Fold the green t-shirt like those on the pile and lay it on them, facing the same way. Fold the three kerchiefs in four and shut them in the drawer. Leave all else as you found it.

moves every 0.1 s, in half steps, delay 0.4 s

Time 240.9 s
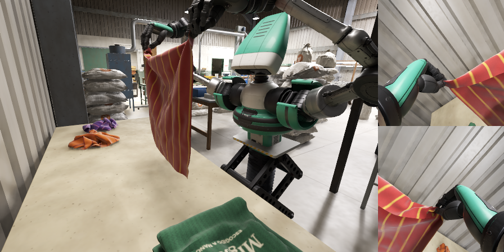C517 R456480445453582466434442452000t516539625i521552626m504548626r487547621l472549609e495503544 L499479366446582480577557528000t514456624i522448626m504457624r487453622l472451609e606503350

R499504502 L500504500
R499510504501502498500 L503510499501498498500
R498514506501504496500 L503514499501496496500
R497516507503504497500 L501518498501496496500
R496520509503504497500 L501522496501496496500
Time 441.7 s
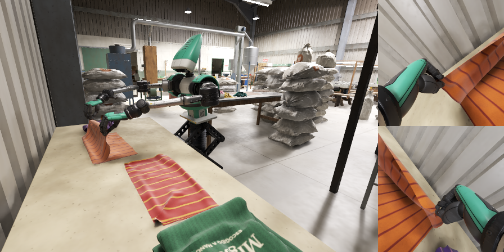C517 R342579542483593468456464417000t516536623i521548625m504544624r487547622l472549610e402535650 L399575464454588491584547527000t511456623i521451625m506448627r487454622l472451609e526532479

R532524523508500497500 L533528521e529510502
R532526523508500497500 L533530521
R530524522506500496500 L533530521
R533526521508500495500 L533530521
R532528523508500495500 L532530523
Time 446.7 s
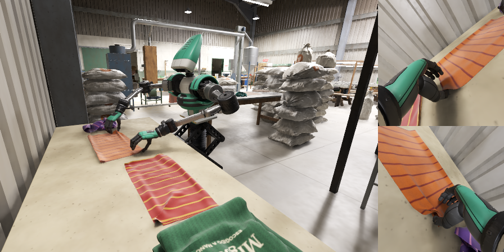C517 R369607560495600492454490412046t515516624i521577625m504577625r488577621l473580609e404538665 L429605485454588491584546527045t515483625i521423625m504423625r487423622l472421609e549540482

Lt500502500
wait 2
R502496501 L507500503t499502500
R502490505 L521498508
R505482510501502498500 L529492513
R510474514 L532484517499502497500
R514464518503506499500 L530472516500502489500t501500500
R519454524503512499500 L521456517500504483500t501499500
R524448528503514499500e509474533 L513444518501504479500
R527444531503516499500e509472531 L507436520502506477500t500499500
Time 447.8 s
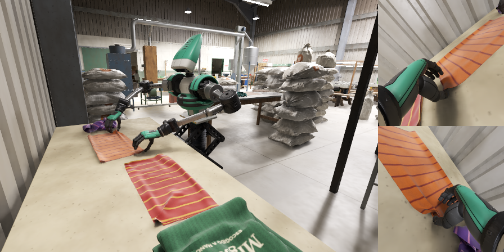C517 R370604562496600492453491412046t515516624i521577625m504577625r488577621l473580609e405537667 L434604487454589491585546527046t514484625i521423625m504423625r487423622l472421609e554538483

R528442532503516497500 L504434523502506477500
R528444532503516497500 L500438522502506477500
R525444531503516497500 L497442525503508480500
R523444530503518497500 L492444527505508482500
R525446531504518495500 L489444530505506482500
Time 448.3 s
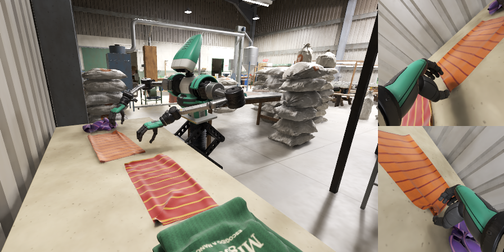C517 R376591569496600494443493418046t515516624i521577625m504577625r488577621l473580609e407531676 L439591491469595493592531524045t515484625i521423625m504423625r487422622l472421609e558533485

R524446533504518495500 L487446536505506481500
R522448532503516497500 L484448537503506482500
R521454529503514497500 L483452534502504484500e444492485
R516460525503514497500 L482460530503504486500
R513468518503512497500 L486468525504504491500
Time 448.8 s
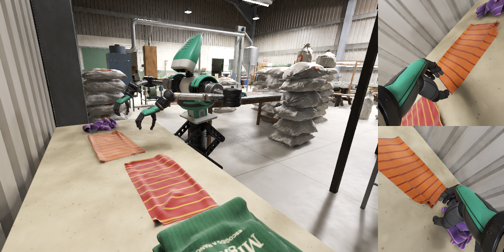C517 R383576578498600497430496429046t515516624i521577625m504577625r488577621l473580609e411526683 L438575499487599497597513518045t515483625i521423625m504423625r487422622l472421609e549533481

R508482512 L492480516502502494500
R505490504 L495492507
R502496501500500500500
hold
hold
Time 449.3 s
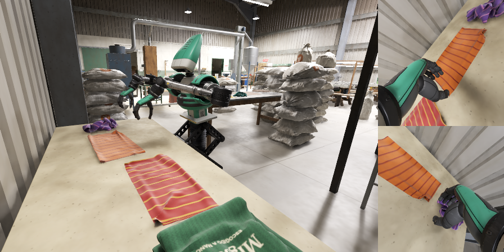C517 R387565584500600500422500438046t515516624i521577625m504577625r488577621l473580609e413523686 L435565507499600500599501514045t515483625i521423625m504423625r487422622l472421609e537532479

R498504499 L500502494500494500500t500495499i500504500m500504500r500505500l500505500
R497508497500498500500 L500508489500488500500t500495499
R495514492500496500500 L501514485500484500500t500496500i500504500m500504500
R493516489500494500500 L503516482500480500500t500493499i500503500m500501500
R492518488500492500500e497496492 L501520479497474501500t500500501i500501500m500501500
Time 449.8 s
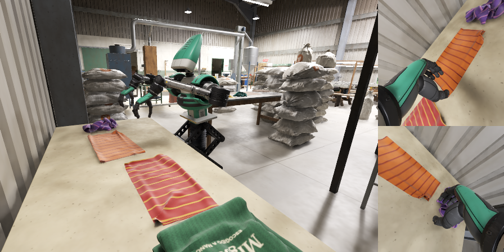C517 R388565585500600500421500438046t515516624i521577625m504577625r488577621l473580609e413523686 L434564507500600500599500516044t515483624i521424625m504424625r487423622l472422609e536532479

R492522488500492500500e497496492 L500524477497472501500t500495499i500503500m500501500
R490524486500494500500e493506489 L500526478500472500500t500503500i500499500
R489524485500494500500 L500528478500470500500t500502500i500499500
R486524486499492502500 L499528480499470502500
R486526486499492502500 L499530480499472502500
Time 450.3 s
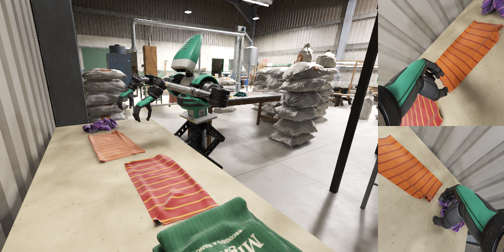C517 R386570582500600500425500434046t515516624i521577625m504577625r488577621l473580609e412523684 L434569502499600499593501536033t515477624i521429625m504427625r487427622l472425609e536533479

R487526484500494500500 L498532482498472499500
R485526484500494500500 L500532483498470499500
R483526483500492500500 L498532482499470502500
R485528484500492500500 L497534484499472502500
R483528483 L497536484498472499500
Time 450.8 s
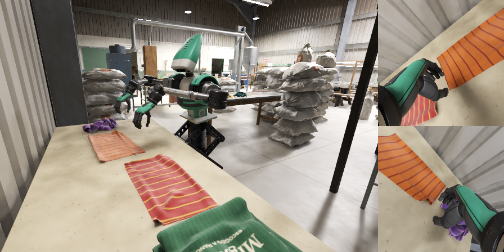C517 R382577578500600500430500429046t515516624i521577625m504577625r488577621l473580609e410526681 L434578496499600499580501560035t515478624i521428625m504428625r487427622l472425609e534536479

R481530482 L497538484498472499500e477508500
R479530481 L497538486500472500500
R479530481 L497540486499472502500
R481528482 L498540489498472499500
R483526483e494504483 L497536490498476499500
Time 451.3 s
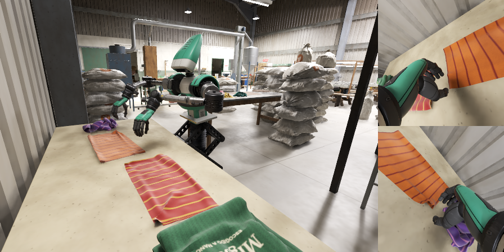C517 R378584573500600500433500426046t515516624i521577625m504577625r488577621l473580609e408528677 L433586492499600499563502578035t515478624i521428625m504428625r487427622l472425609e530539479

R483522487e494502481 L497530492500482500500
R486516491 L498522495499486502500
R494506493 L499512497
L502504501500498500500
hold
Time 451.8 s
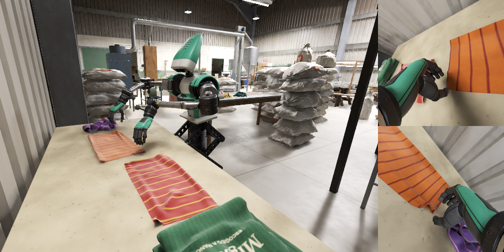C517 R372592569500600500433500426046t515516624i521577625m504577625r488577621l473580609e405531671 L433597489499600498542502591035t515478624i521428625m504428625r487427622l472425609e523542479

hold
R501504498500504500500t500503500i500497500m500498500r500497500l500496500 L500502500500498500500t500498500i500502500m500502500r500503500l500503500
R500510494498508499500t500505500i500495500m500496500r500496500l500495500 L498508499500496500500t500496500i500501500m500500501
R502516490500510500500 L498512499500494500500t501486498i500506499m500503500
R502520488500512500500t500504500i500498500m500500501 L498514499500492500500t500499500i500501500m499500500
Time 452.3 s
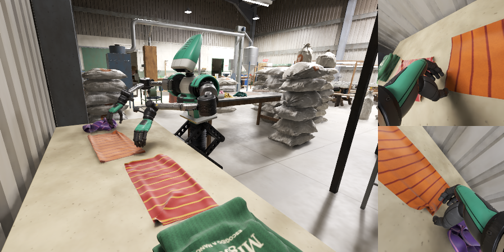C517 R371593567500600500433500426046t515516624i521577625m504577625r488577621l473580609e405531669 L432599488499600498537503593035t515478624i521428625m504428625r487427622l472425609e521544480

R502524488500516500500t501512498i500494499m500498500 L500518500500492500500t501491498i500506499m500504499
R502526490500518500500t500501500i500499500m500499500 L500520500500492500500t499506501i500499501m500501500
R503526493499516502500t501507499i500495499m500496499 L500520500498492499500
R501528496499514502500t500494501i500503500m500499500 L500520500498494499500
R501526498500508500500 L500520500500496500500
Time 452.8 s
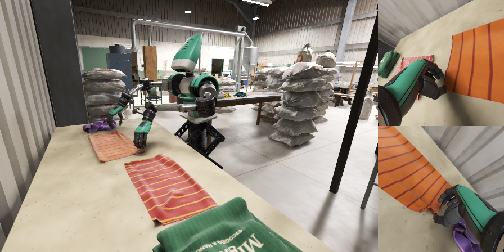C517 R371598565500600500425500433034t515524624i521571625m504574625r488573621l473575609e404533665 L432603488499600498532502595025t515471623i521432625m504430625r487430622l472428609e519545480

R500524500 L500518500
R500518500 L500514500
R500512500 L500508500
R500508500 L502508501t501500500
R500504500
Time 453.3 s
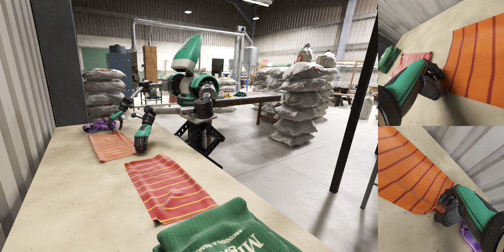C517 R372605564500600500419500441035t515522624i521572625m504572625r488573621l473575609e403537661 L432608488500600497527503596029t515475624i521431626m504431625r487430622l472428609e518548481

hold
hold
Rt500505500i500497500m500496500r500495500l500495500 Lt501496501i500506500m500504501r500505500l500505500
hold
Ri500497500m500495500r500495500l500495500 Lt501496500i500506500m500505500r500505500l500505500
Rt500503500i500497500m500495500r500495500l500495500 L501510498t501494500i500506500m500506500r500505500l501505500
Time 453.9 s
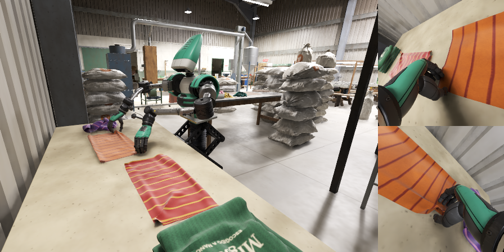C517 R372607564500600500419500441036t515521624i521572625m504572625r488573621l473575609e404538661 L432608488499600497527503596029t514475624i521431626m504431625r487430622l472428609e518548481

Rt500503500i500497500m500496500r500495500l500495500 Lt501494500i500506500m500506500r500505500l501505500
Rt500503500i500497500m500495500r500495500l500495500 Li500507500m500506500r500505500l500505500
Rt500503500i500497500m500495500r500495500l500496500 Lt501492499i500507499m500506499r500505500l500505500
Rt499504500i500497500m500495500r500495500l500496500 Lt501491499i500507499m500506499r500505500l500505500
Ri500497500m500495500r500495500l500496500 Lt501491499i500506500m500506500r500505500l500505500
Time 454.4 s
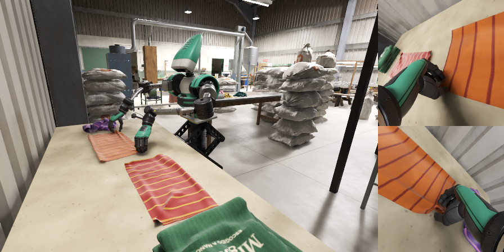C517 R372607564500600500419500441025t515527624i521568625m504565625r488566621l473567609e404538661 L432608488499600498527503596020t514473625i521439626m504438626r487437622l472436609e518548481

Rt500504500i500497500m500495500r500495500l500496500 Lt501492499i500505500m500505500r500505500l500505500
Rt500504500i500497500m500495500r500495500l500496500 Lt501492499i500506499m500505500r500505500l500505500
Rt500504500i500497500m500495500r500495500l500496500 Lt501492500m500505500r500505500l500505500
Rt500504500i500497500m500495500r500495500l500496500 Lt501492499m500504500r500506500l500505500
Rt500504500i500497500m500495500r500495500l500496500 Lt501491499
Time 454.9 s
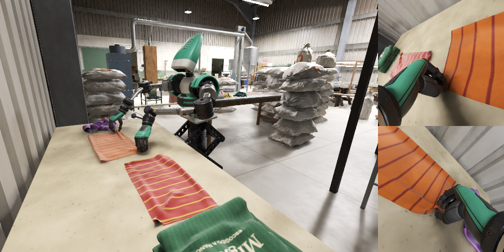C517 R372607564500600500419500441013t515532624i521563625m504557625r488557622l472560609e404538661 L432608488499600498527502596003t514467625i521449626m504448626r487446622l472444609e518548481

Rt500504500i500497500m500495500r500495500l500496500 Lt502481494i499508497m500506497
Rt500505500i500496500m500495499r500496500l500495500 Lt504467486i498516493m501509495
Rt500505500m500496499l500495500 Lt506457476i497522488m502513492
Rt500507500i500496500 Lt506457476i497522488m502512493
Rt500508499i500495500 Lt507458477
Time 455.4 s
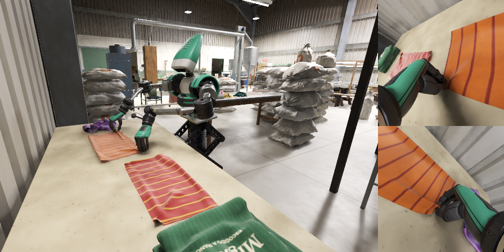C517 R372607564500600500419500441003t515537624i521559625m504551626r488550622l472554609e404538661 L432608488499600498527503596000t514465626i521451625m504451626r487453622l472450609e518548481

Rt500503499i500495500
Ri500493499 L498500499
Ri500492498 L500500500
Rt500506499m500498499
Rt500511497i499497499m500497498
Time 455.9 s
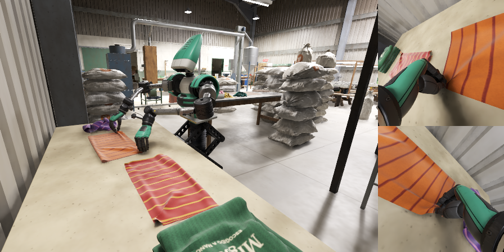C517 R372607564500600500419500441000t515539626i521556626m504550627r488547622l472549609e403538661 L432608488499600497527503596000t513461625i521452625m503451626r487453622l472451609e518548481

Lt507468481i497516491
Rt501517494i499494497m501495497
Rt502530487i499485494m501491496
Rt505542477i498478489m501487493
Rt505542477
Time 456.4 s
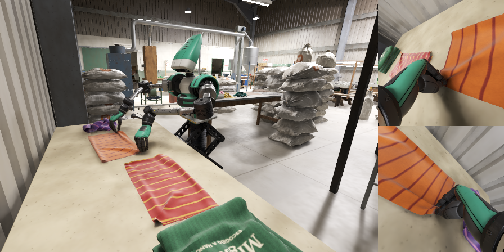C517 R372607564500600500419500441000t516538626i521553626m504549626r488547622l472549609e404538661 L431608488499600497527503596000t512452622i521457623m502448627r487453622l472451609e517548481

hold
hold
Ri497476488m499488493
hold
hold
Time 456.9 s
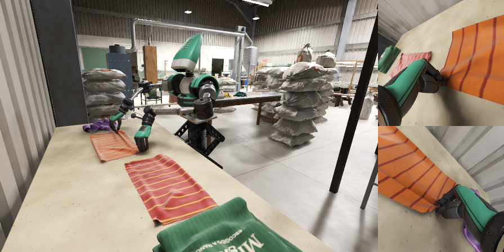C517 R372607564500600500419500441000t517541625i521554626m506549626r488547622l472549609e404538661 L431608488499600497527503596000t512452622i521457623m502448627r487453622l472451609e517548481

hold
R498494499 L501496498
R496486499 L499490497
R495480496 L495480496
R495476496 L494474498
R494474498 L494472498
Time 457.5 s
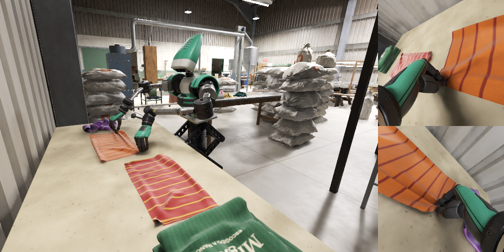C517 R372607564500600500419500441000t517542625i522554626m504547626r488547622l472549609e403538661 L431608488499600497527503596000t512452622i521457623m502448627r487453622l472451609e517548481

R494472498 L494474498
R494478498 L494480498
R496484499 L497484497
R499492497t504539477 L499490497
hold
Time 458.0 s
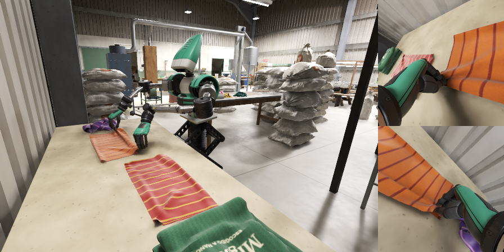C517 R370601563500600500419500441000t517542625i522554626m504547625r488547622l472549609e403535661 L430602487499600497527503596000t512452622i521457623m502448627r487453622l472451609e517546481

hold
hold
hold
hold
L499500502
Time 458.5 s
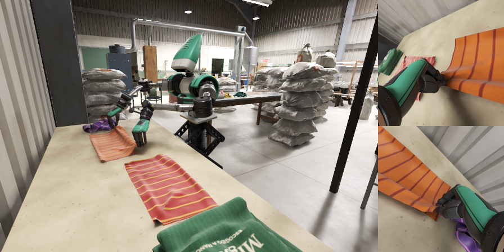C517 R369599562500600500419500441000t517542625i522554626m504547625r488547622l472549609e403535661 L429600487499600497527503596000t512452622i521457623m502448627r487453622l472451609e516546481

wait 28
Li497516491
hold
hold
hold
hold
hold
hold
hold
hold
hold
hold
hold
hold
hold
hold
hold
R496490499 L496492499500502500500
R493482495499500502500 L491482496499504502500
R488474491499500504500 L484474492497504501500
R485470488496500505500 L481468488496504500500
R482466487495500507500 L475462486495504502500
R480466486495500507500e498484489 L473462486495506502500
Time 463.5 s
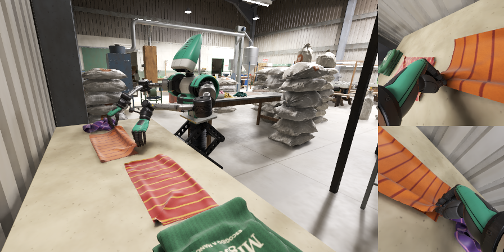C517 R369597562500600500419500441000t517542625i522554626m504547625r488547622l472549609e403534661 L429599487499600497528503596000t512452622i521457623m502448627r487453622l472451609e516546481

R480466486495500507500 L472462485495506502500
R478466485495500507500 L472462483495506502500
R477466483495500507500 L470464482495506502500e482482502
R475468482495500507500 L470466482495506502500
R475470482495500507500 L468468483495506502500
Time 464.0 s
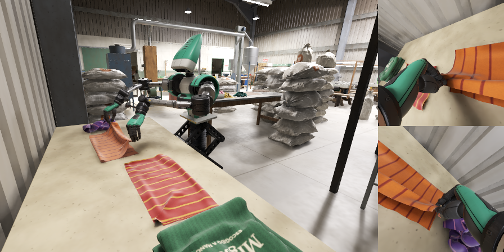C517 R363588558494600496419493441000t517542625i522554626m504547625r488547622l472549609e403531659 L421588483497600493533508594000t512452622i521457623m502448627r487453622l472451609e512543481

R475472482495502507500 L468470482495506502500
R473474481495500507500 L468470482495506502500
R473478481493500506500 L467474481495508502500
R471478480493500508500 L467476481495508502500
R471478480495500509500 L465474480494508504500
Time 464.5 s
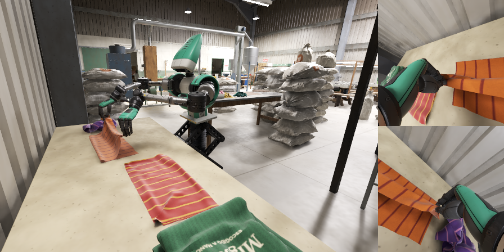C517 R356580553488599492420485442000t517542625i522554626m504547625r488547622l472549609e402529655 L413579478495599489538512592000t512452622i521457623m502448627r487453622l472451609e507539482

R469478480495500509500 L464474478494510504500
R467478479492500510500 L464476476492510503500
R465480478492500510500e501496481 L465476474492508505500
R465482478492500510500e500494477 L462478475493508506500
R465484478494500511500 L462482475494510504500
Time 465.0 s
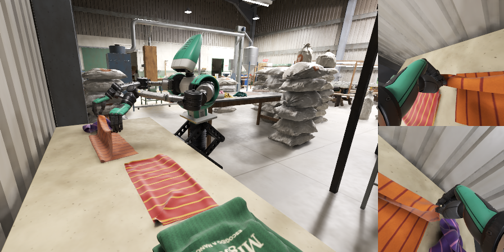C517 R348574547481597487421477443000t517542625i522554626m504547625r488547622l472549609e402529650 L403573472492598485545517588000t512452622i521457623m502448628r487453622l472451609e502537484

R464486476494500511500 L462486477492510503500e482490508
R464492478492500510500 L462490475492508505500
R464496478492500510500 L461494474493508506500
R459502474495500509500 L455502472494508504500
R453504471495502509500 L451506471494506504500
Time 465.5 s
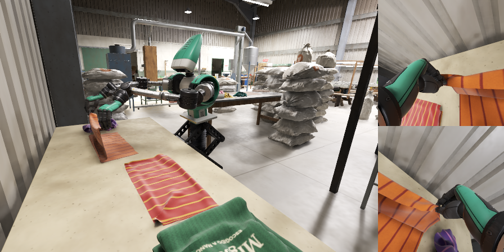C517 R339570542474595481424468444000t517542625i522554626m504547625r488547622l472549609e402528645 L393568465488597480551523583000t512452622i521457623m502448628r487453622l472451609e498536485

R455508472493502508500 L454510470494504504500
R461512474493500508500 L459512474494504504500
R474512484495500507500 L474512484
R493512495 L493514495
R514510509503500499500 L515516510502498501500
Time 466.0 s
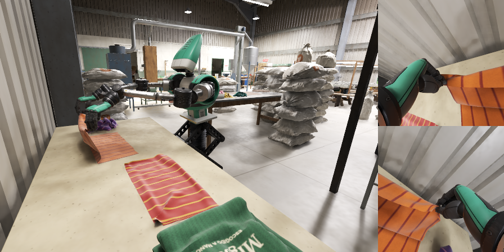C517 R326570534466591476426458447000t517542625i522554626m504547625r488547622l472549609e404532632 L380568457482595475555530578000t512452622i521457623m502448628r487453622l472451609e488536491

R531514520505500491500e490492532 L535518522505496498500e529502481
R538516523508500490500 L544520525506494496500
R538518523508500490500 L542520525506494496500
R535522522506500489500 L538528523508494495500
R531526520505500491500 L533528521508494495500
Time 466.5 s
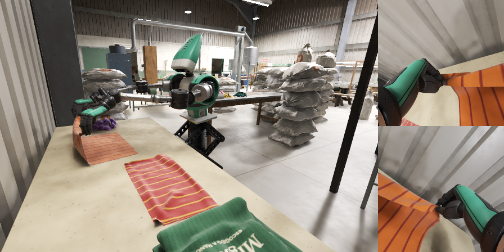C517 R326574533466591476426458447000t517542625i522554626m504547625r488547622l472549609e405534631 L380572457482595476555530578000t512452622i521457623m502448628r487453622l472451609e488537491

R531528520505500491500 L530532522507494494500
R531528520505500491500 L530532522506494496500
R529528520505500493500 L531532520508494497500
R529530520507500494500 L531532520508496495500
R529532520505500491500e497500518 L532530518507496494500
